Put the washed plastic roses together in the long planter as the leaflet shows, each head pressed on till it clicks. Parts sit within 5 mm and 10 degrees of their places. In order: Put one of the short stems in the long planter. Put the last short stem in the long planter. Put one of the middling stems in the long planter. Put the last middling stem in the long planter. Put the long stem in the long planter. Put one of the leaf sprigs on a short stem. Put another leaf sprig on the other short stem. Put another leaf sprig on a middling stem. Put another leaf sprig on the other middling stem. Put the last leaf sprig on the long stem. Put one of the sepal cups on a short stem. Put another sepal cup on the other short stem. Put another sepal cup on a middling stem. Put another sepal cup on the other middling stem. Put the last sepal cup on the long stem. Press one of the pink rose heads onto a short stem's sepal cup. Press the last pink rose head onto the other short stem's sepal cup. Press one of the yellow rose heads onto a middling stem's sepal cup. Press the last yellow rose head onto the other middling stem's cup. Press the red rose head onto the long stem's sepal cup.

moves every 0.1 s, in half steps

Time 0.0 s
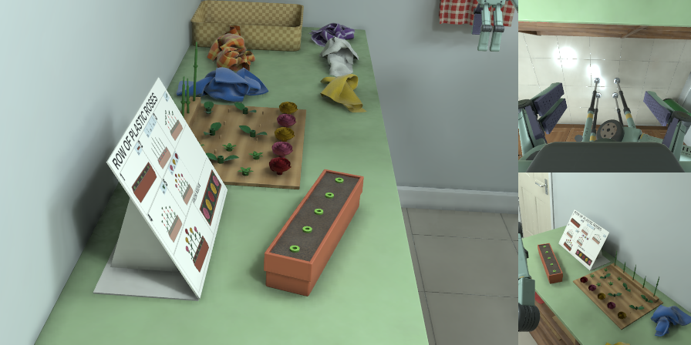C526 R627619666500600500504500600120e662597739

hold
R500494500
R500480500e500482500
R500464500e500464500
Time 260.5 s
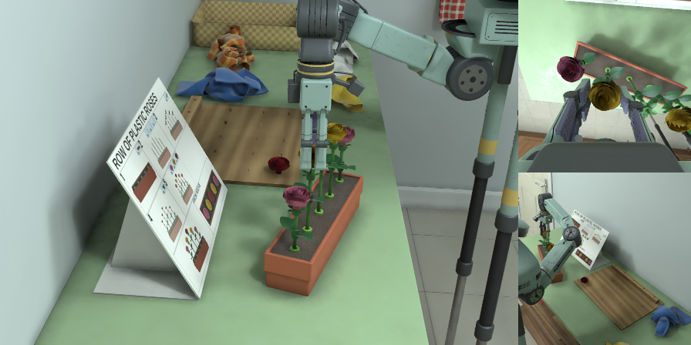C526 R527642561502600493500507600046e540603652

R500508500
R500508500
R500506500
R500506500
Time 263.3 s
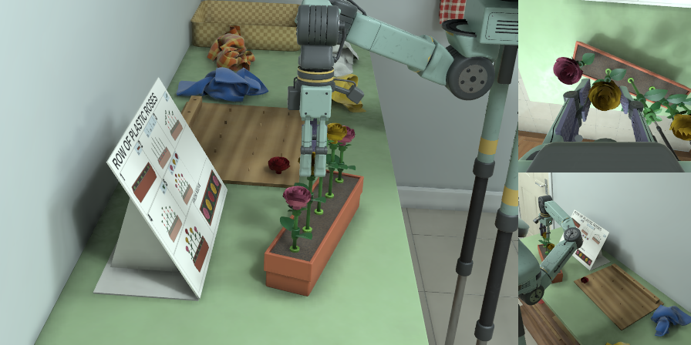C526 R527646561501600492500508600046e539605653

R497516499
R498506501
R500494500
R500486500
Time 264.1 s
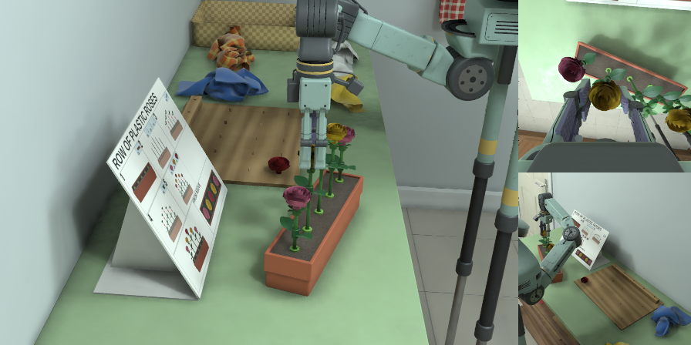C526 R526642561502600493500507600046e540603652

hold
hold
hold
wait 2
R501506502
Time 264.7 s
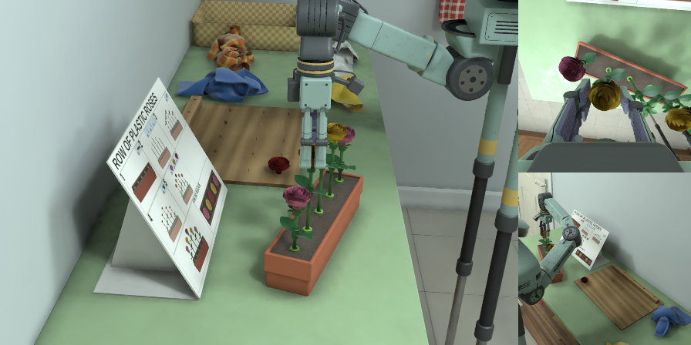C526 R527642561502600493500507600046e541603652

R501514502
R500516500
R500516500
R501512502
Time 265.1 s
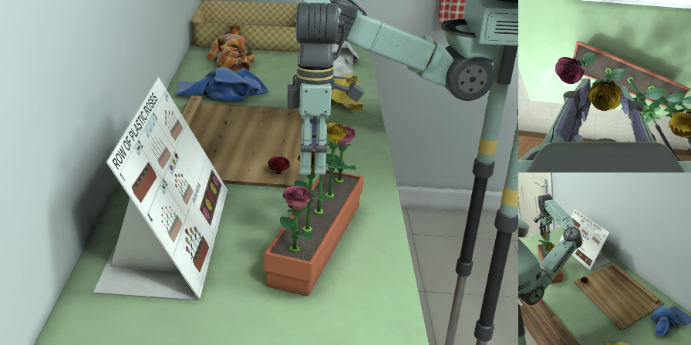C526 R527645561502600493500507600046e540604652

R499508503502500499510
R501504502502500499505
hold
hold
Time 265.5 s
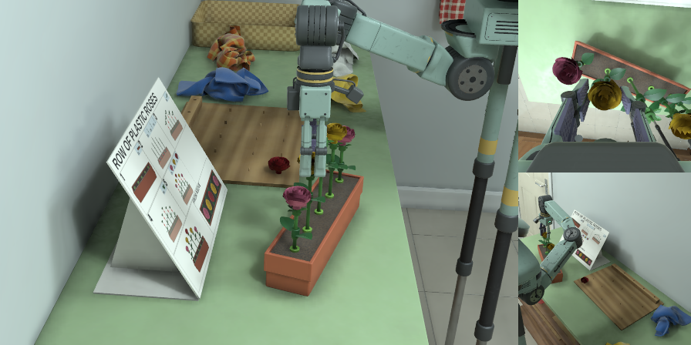C526 R527646561502600493500507600051e540604652

R499500498500500500507
hold
R500500500
hold
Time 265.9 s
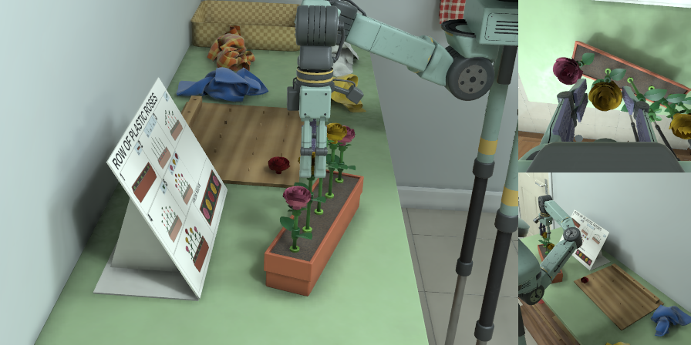C526 R527646561502600493500507600058e540604652

hold
hold
R500490500503500501500
R498482501504500500500
R500476500505500502500
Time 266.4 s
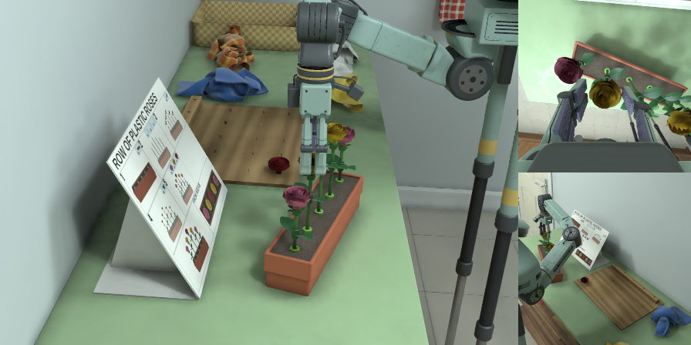C526 R526644561502600495500505600058e540603651

R500472500507500501500
R502468499507500501500
R501468502505500502506
R496460510
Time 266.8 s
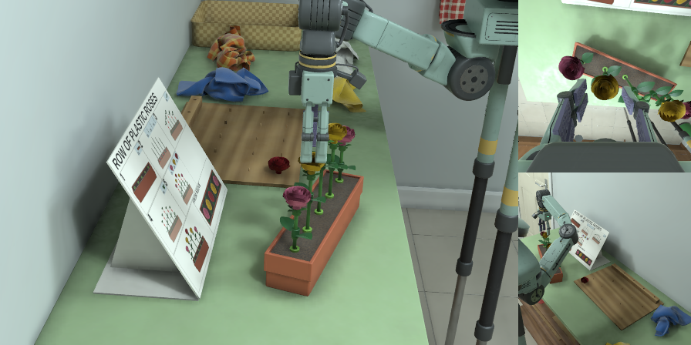C526 R527638561501600499500501600058e543600647

R486458525
R474484554500502500500
R463520578
R455538592502504499500
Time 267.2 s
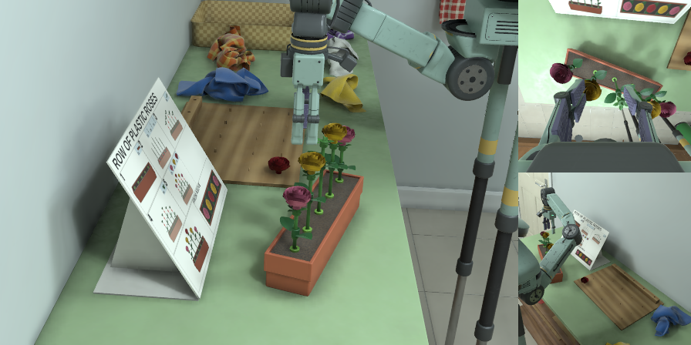C526 R521634572500600500501500600064e541598657

R457540591502504499500
R458544593
R463544595500502500500
R471544598500504500500
